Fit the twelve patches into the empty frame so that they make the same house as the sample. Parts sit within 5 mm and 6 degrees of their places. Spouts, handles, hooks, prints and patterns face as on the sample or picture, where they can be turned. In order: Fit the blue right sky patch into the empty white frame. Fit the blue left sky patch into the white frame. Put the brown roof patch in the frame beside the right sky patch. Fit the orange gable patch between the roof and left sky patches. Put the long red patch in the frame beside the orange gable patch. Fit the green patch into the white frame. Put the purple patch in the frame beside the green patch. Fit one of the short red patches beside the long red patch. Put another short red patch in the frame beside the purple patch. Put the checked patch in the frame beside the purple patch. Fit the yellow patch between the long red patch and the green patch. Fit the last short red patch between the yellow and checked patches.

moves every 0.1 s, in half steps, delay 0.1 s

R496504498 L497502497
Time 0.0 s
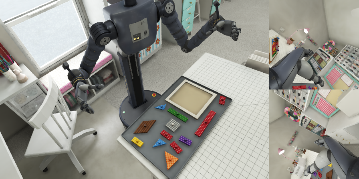C547 R439635371593492463464514408096t515488623i521606624m504606625r487607622l472604602e385686472 L586616435434495425427529562096t515512623i521394624m504394625r487393622l472396602e571691522

R496500498 L497496497
R496488498e505488498 L496484498e501484507
R499470497e505470498 L496470498e501466509
R498458499e503460497 L498456499e501456507
R496450498e501458492 L498448499e510452502
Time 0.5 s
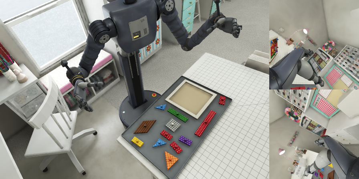C547 R440629371593492463464513408096t515488623i521606624m504606625r487607622l472604602e385683472 L586611435434495425427529562096t515512623i521394624m504394625r487393622l472396602e571688522

R496456498e503460493 L497452497e507454503
R497462497e505462498 L495458496e502458505
R496464498e505462498 L497462497e500460506
R498462499e505464498 L497462497e501460507
R498466499e506464500 L497464497e501460509
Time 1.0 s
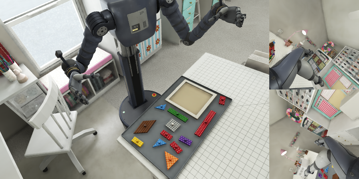C547 R439617371593492463464514408096t515488623i521606624m504606625r487607622l472604602e385671471 L586598435434495425427529562096t515512623i521394624m504394625r487393622l472396602e572676522

R496466498e506464500 L497464497e499460508
R496472498e507464505 L499470497e494464510
R497486497e508474508 L496482498e493474512
L496494498
R496504498
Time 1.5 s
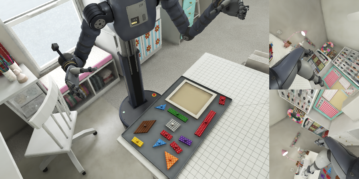C547 R440609371593492463464514408096t515488623i521606624m504606625r487607622l472604602e385661472 L586590435434495425427529562096t515512623i521394624m504394625r487393622l472396602e571666522

hold
hold
hold
Rm500499500
Ri498500500m500485500r500492501l500499501
Ri496500500m500453485r500462496l502480507
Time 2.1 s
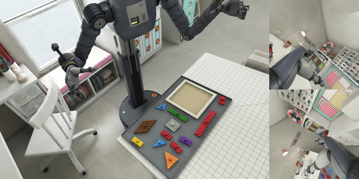C547 R440609371593492463464514408096t515488623i521606624m504605625r487606622l472604602e385661472 L586590435434495425427529562096t515512623i521394624m504394625r487393622l472396602e571666523

Ri495500500m501445465r502437471l505448498
Rm502459453r502447450l507438471
Ri498500500m502483465r502474452l505459452
Rm501495483r501496473l502487464
Rl500500483
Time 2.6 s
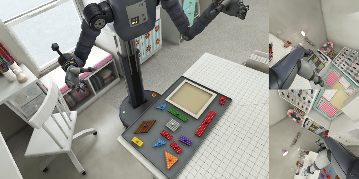C547 R440609371593492463464514408072t515488623i516605624m506544577r490540572l479537570e385661472 L586590435434495425427529562096t515512623i521394624m504394625r487393622l472396602e571666523

Rr500500497
R501508498501500503500t500508501i500492501m500500499l501501497
R508518501502498505500t500512501i500489501r500500499
R519530506502496512500t500513501i500487501
R528542510504496517500t500513500i500487500l500500499
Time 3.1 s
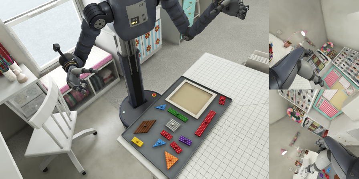C547 R441612372593495464465513407057t515497624i516596625m506544574r490540566l479539560e385661472 L586590435434495425427529562096t515512623i521394624m504394625r487393622l472396602e571666523

R536550513504496521500t500513500i500486500
R542558513505494524500t500513500i500488500
R546562515506494526500t500512500i500487500
R546562515506494526500t500510500i500488500
R546562515506494526500t500509500i500494500
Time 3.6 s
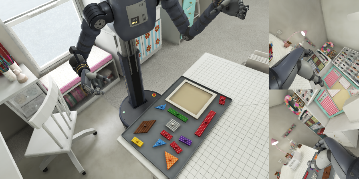C547 R453626376593517468466510406028t515516624i515575625m506544574r490540566l479539560e385661475 L586590435434495425427529562096t515512623i521394624m504394625r487393622l472396602e571666523

R548562516504494526500t500508500i500496500
R548562514504494526500t500500499i500497500
R547562513504494528500t500501499i500494499m500500497r500501498l500500498
R546562515504494528500i499500500m500500501r500501500l501500500
R548562516504494526500t500505500i500498500m500500499r500500499l500500499
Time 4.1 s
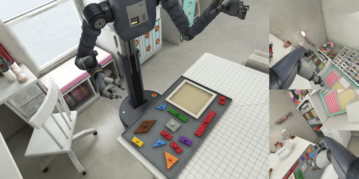C547 R466644380588540474470505405018t515523624i516567625m506543573r490540565l479539559e389664474 L586590435434495425427529562096t515512623i521394624m504394625r487393622l472396602e571666523

R548562514504494526500t500501501i500501501m500500502r500500501l500500501
R548564514504494528500i500498500m500500501
R546560515504496526500t500502500i500496499m500500498r500500499l500500499e539520484
R542554513503496523500t500501500i499500500m500501500r500500501l501500500e541518485
R537548511502494520500m500500501
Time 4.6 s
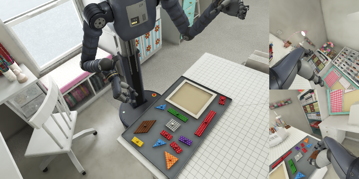C547 R479660385576561480473502404014t515525624i516566625m506543573r490540565l478539559e397668471 L586590435434495425427529562096t515512623i521394624m504394625r487393622l472396602e571666523

R531542509504496517500
R521532507504498512500i500501500m500500501
R512524503501498509500
R504516502
hold
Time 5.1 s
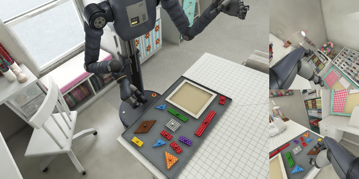C547 R486669387569571483476500403015t515526624i515568626m506543574r490540566l479539559e403671469 L586590435434495425427529562096t515512623i521394624m504394625r487393622l472396602e571666523

R496504498
hold
hold
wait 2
R495506496
hold
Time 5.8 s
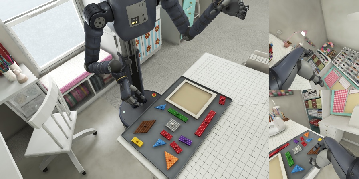C547 R486669387569571483476500403015t515526624i515569626m506543574r490540566l479539559e403671469 L586590435434495425427529562096t515512623i521394624m504394625r487393622l472396602e571666523

hold
hold
R510512502
R526520506
R543530511
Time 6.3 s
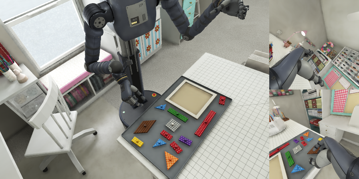C547 R487671388569571483476500403015t515526624i515569626m506543574r490540566l479539559e404671470 L586590435434495425427529562096t515512623i521394624m504394625r487393622l472396602e571666523

R557538515e555518514
R565544516e545512501
R563544516e541510495
R553538513e535508493
R541534511e526506489
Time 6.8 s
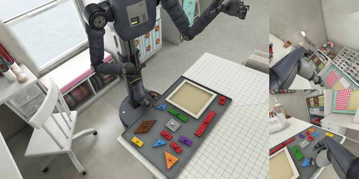C547 R504681392569571483476500403015t515526624i515569626m506543574r490540566l479539559e413674471 L586590435434495425427529562096t515512623i521394624m504394625r487393622l472396602e571666523

R527526507e522504494
R514518504
R506510502
R500506500
hold
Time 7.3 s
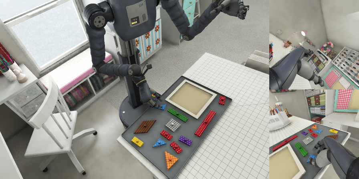C547 R509686394569571483476500403015t515526624i515569626m506543574r490540566l479539559e416675470 L586590435434495425427529562096t515512623i521394624m504394625r487393622l472396602e571666522

hold
R500518500t500505500i500494500e504500495
R502532501502500501500e503500497
R500528500t500505500i500494500e507502503
R499518497t500504500i501494500e510502506
Rt500504500i501494500e511502505
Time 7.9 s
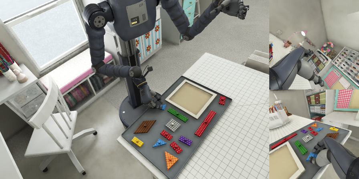C547 R510690394568571483476501403008t515530624i515563626m506543574r490540566l479539559e415675469 L586590435434495425427529562096t515512623i521394624m504394625r487393622l472396602e571666523

Rt500504500i501494500
Rt500504500i501494500
Rt499504500i500494500
Rt499504500i500495499
Rt500501500i500497499
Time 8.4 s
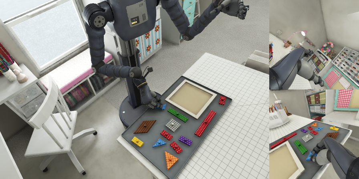C547 R510691394568571483476500403000t515536624i516555626m506543574r490540566l479539559e415675469 L586590435434495425427529562096t515512623i521394624m504394625r487393622l472396602e571666523

Rt501505498i501495498m500500498r500500498l500500499
Rm500500497r500500497l500500498
Rt501506498i501495498m500500497l500500497
Rm500500497r500500497
Rt500505499m500500497l500501498
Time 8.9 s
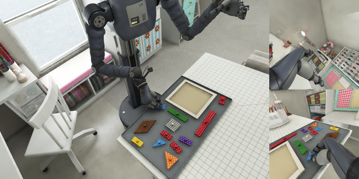C547 R510691394568571483476500403000t515537624i517553625m506544572r490540564l479539557e415675469 L586590435434495425427529562096t515512623i521394624m504394625r487393622l472396602e571666523

Rr500501498
hold
R496498498
R496494498
R498486499
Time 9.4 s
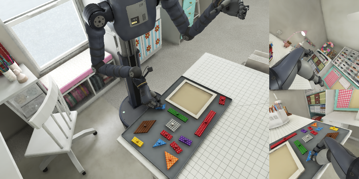C547 R510690394568571483476500403000t515537624i517552625m506544569r490541561l479540555e415675469 L586590435434495425427529562096t515512623i521394624m504394625r487393622l472396602e571666523

R498482499
R499482497
R499486497
R499492497
hold
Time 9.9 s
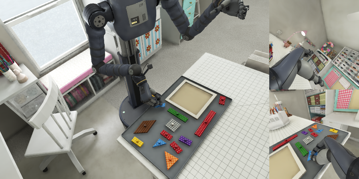C547 R510685394568571483476500403000t514537624i517552625m506544569r490541561l479540555e416675468 L586590435434495425427529562096t515512623i521394624m504394625r487393622l472396602e571666523

hold
hold
R505490498500504500500t502505499i500496500m500500499r500500499e523506497
R517480496500508500500e536506482
R541478491500514500500e561508467
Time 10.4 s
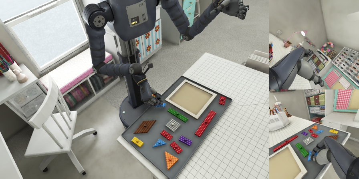C547 R511683394568571482474500403000t515538624i516552626m506544568r490541561l479540555e417675467 L586590435434495425427529562096t515512623i521394624m504394625r487393622l472396602e571666523

R566484487500522500500i501495499e588506456
R585490484500530500500e609500446
R595496481500534500500e620488437
R596500482500534500500t501505499i500497499e625476435
R596504482500534500500t500505499i501495498e626464438
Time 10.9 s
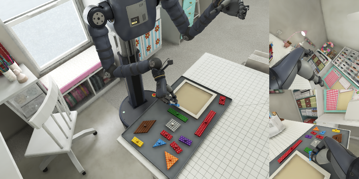C547 R532680389561571465451500413000t516539624i517549625m506544568r490541561l479540555e438675454 L586590435434495425427529562096t515512623i521394624m504394625r487393622l472396602e571666523

R588512482500532500500e619458448
R573520485500526500500t500505499e606454460
R547532491502516501500t500504499i500502501m500500502r500500502l500500501e570464473
R521542496502508501500i499502501m500500503r500500503l500499502e538476481
R503534497i499502501m500500504r500499503e519488491
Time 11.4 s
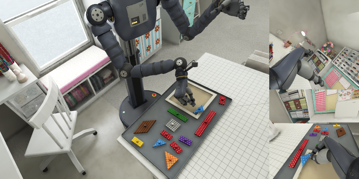C547 R551685386551571452432500427000t515538625i518549625m506544569r490541562l478540556e463665441 L587590435434495425427529562096t515512623i521394624m504394625r487393622l472396602e571666523

R496514498t501507498i500496499m500500502e512494498
Rm500500499r500500499l501500500
R498502499500500500500m500500498l501501499
Rm500500497r500501498l500501498
hold
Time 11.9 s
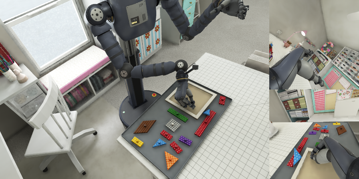C547 R551688385551571452431500427000t515540625i517551625m506544570r490541563l479540557e464664439 L586590435434495425427529562096t515512623i521394624m504394625r487393622l472396602e571666523

Rr500500498l500500499
hold
Rt501505498 L496500498
Ri501496498
Ri501497499
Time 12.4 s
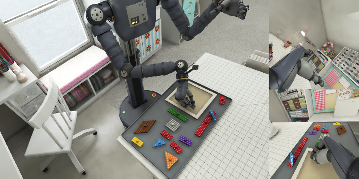C547 R551688385551571452431500427000t515540624i517551625m506544569r490541561l479540555e464664439 L586590435434495425427529562096t515512623i521394624m504394625r487393622l472396602e571666523

R498498499t500500499i500502500m500500501r499500501l500500501
R498494499t500491500i499511501m500500504r499500503l500500502e510490491
R496488498t500485500i498518500m500500505r500500504l500500503e511488483
R496486498m500500504l500500502e511488485
R496486498r500500502l500500502e512488488
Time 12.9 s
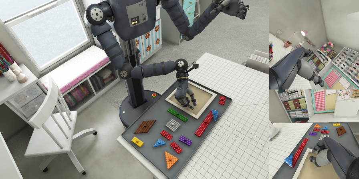C547 R551686385551571451431500427009t515530624i516564626m506543573r490541564l478540558e463663437 L586590435434495425427529562096t515512623i521394624m504394625r487393622l472396602e571666523

R498486499r500500502e514488488
Re513492495
R498500499l501499501
hold
hold
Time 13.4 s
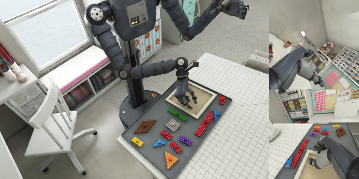C547 R551684385551571452431500427017t515525624i515569626m506543574r490541566l479539559e463662434 L586590435434495425427529562096t515512623i521394624m504394625r487393622l472396602e571666523

hold
hold
hold
hold
R502496496500494500500
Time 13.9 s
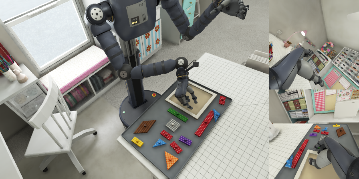C547 R551684385551571452431500427017t515525624i515569626m506543574r490541566l479539560e463662434 L586590435434495425427529562096t515512623i521394624m504394625r487393622l472396602e571666523

R505492493500488500500
R511492489502482501500
R516496487501474503500t500501500
R520498484501468503500
R520500484503466503500
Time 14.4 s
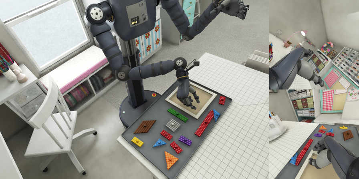C547 R555682384557572461445499417017t515525624i515569626m506543574r490541566l479539560e461661431 L586590435434495425427529562096t515512623i521394624m504394625r487393622l472396602e571666523

R522500483504464502500e491484470
R525502482502462501500
R522504483501464503500
R522502483501464503500
R524500484501464503500
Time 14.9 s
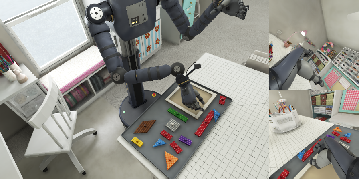C547 R562682380565574483475500403016t515525624i515569626m506543574r490541566l479539560e456657423 L586590435434495425427529562096t515512623i521394624m504394625r487393622l472396602e571666523

R525500482501464503500
R524502484501464503500e511468470
R525502482500464504500
R525502482498464504500
R526500485499464502500
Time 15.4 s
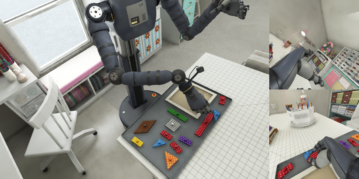C547 R569682377564577506509500400016t515525624i515569626m506543574r490541566l479539560e455650415 L586590435434495425427529562096t515512623i521394624m504394625r487393622l472396602e571666523

R524500484501464503500
R524502484501464503500
R524504484499466502500
R521504485499468502500
R517510490499474502500
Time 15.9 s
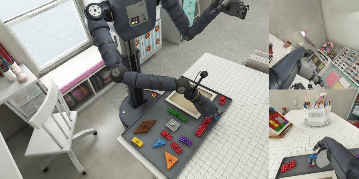C547 R576682374557578525541500409016t515525624i515569626m506543574r490541566l479539560e459640408 L586590435434495425427529562096t515512623i521394624m504394625r487393622l472396602e571666523

R512514492499482502500
R506520496499490502500
R501522498
R498516499
hold
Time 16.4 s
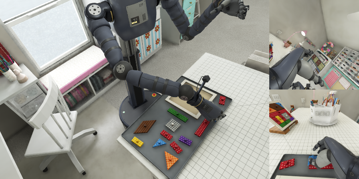C547 R579686372552579531551500414016t515525624i515569626m506543574r490541566l479539560e466636408 L586590435434495425427529562096t515512623i521394624m504394625r487393622l472396602e571666523

hold
R498516499t500503500i500496500
R497530501e517500511
R497528501t500503500i500495500
R499516497t500503500i500495500
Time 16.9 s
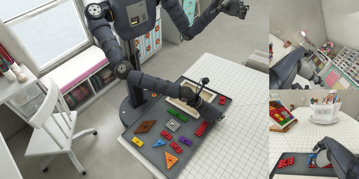C547 R579690373553579531551500414012t515528624i515566626m506543574r490541566l479539560e467637409 L586590435434495425427529562096t515512623i521394624m504394625r487393622l472396602e571666523

R496512498t499498500i500495500
Ri500495500
Ri500495500
Ri501495500
Ri501495500
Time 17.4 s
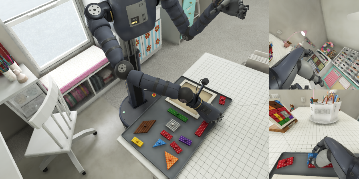C547 R579690373553579531551500414009t517528624i516559626m506543574r490541566l479539560e467637410 L586590435434495425427529562096t515512623i521394624m504394625r487393622l472396602e571666523

Ri501495500
Ri500495500
Rt498502500i500497498r500500499l500500499
Ri501497498m500500497r500500497l500500498
Rl500500497
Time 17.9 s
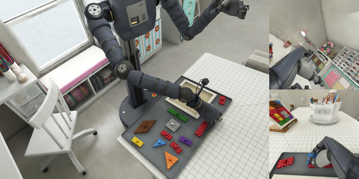C547 R579690373553579531551500414006t518528624i516554626m506543574r490541566l479539559e467637410 L586590435434495425427529562096t515512623i521394624m504394625r487393622l472396602e571666523

Rm500500497r500500497
Ri500497499m500500497r500500497l500501498
R498506499r500501498
R498492499l500501499
R498476499500502500500t498503499i500497499
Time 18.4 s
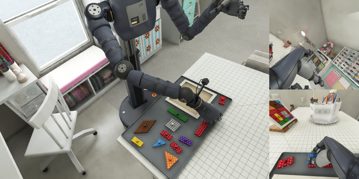C547 R579690373553579532551500414005t517529624i517553625m506544569r490541561l478540556e467637410 L586590435434495425427529562096t515512623i521394624m504394625r487393622l472396602e571666523

R493462501500510500500i500497500r500500499
R484462506500518500500
R478474510500526500500l501500499
R476488510501534498500t500502500i501498499
R476498510499538497500
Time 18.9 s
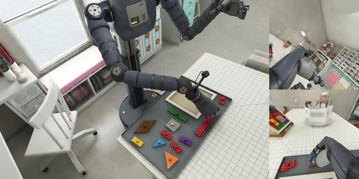C547 R576682374557579523537500407001t516530623i517550625m506543569r490541560l479540555e461638407 L586590435434495425427529562096t515512623i521394624m504394625r487393622l472396602e571666523

R478502510500538500500t500503500
R478502510500536500500i500498500e510524524
R478500512500536500500e514520523
R476502511500536500500e518520525
R476502511500538500500t500503500i500496499
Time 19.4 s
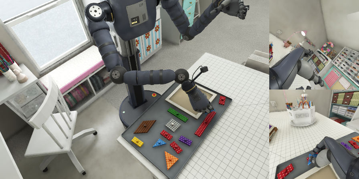C547 R570681376561579502503500400000t516531624i517550625m506543569r490541560l479540555e458646412 L586590435434495425427529562096t515512623i521394624m504394625r487393622l472396602e571666523

R478504510500538500500
R479504513500536500500
R478502512500536500500t500505499i501496499
R478502512500536500500t500506499i501496499
R478502510500536500500e539502525
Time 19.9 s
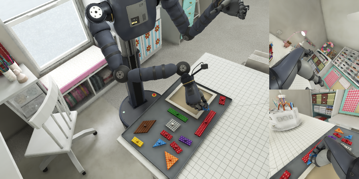C547 R564682379559579480469500405000t516532624i517549625m506543569r490541560l479540555e461652419 L586590435434495425427529562096t515512623i521394624m504394625r487393622l472396602e571666523

R478504510500536500500e542498524
R480502511500536500500e543498527
R478504510502538501500e545492521
R478502510502538501500e545482512
R480502511499536502500e546478509
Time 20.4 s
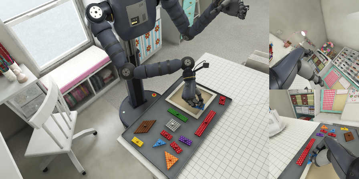C547 R559682381548579462438500422000t516532625i518548625m506543569r490541560l479540555e468652425 L586590435434495425427529562096t515512623i521394624m504394625r487393622l472396602e571666523

R480502511499536502500e546476510
R479504509500536500500e545476512
R482510508500534500500e544476514
R482520508502530501500e541478515
R487532505502520501500e533482514
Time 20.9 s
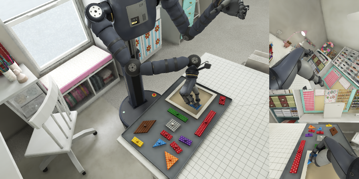C547 R553683384533579448416499446000t516532625i518548625m506543569r490541560l479540555e477647426 L586590435434495425427529562096t515512623i521394624m504394625r487393622l472396602e571666523

R493542501500510500500e528486512
R496540500500504500500e521490511
R496528498e518492510
R496516498
hold
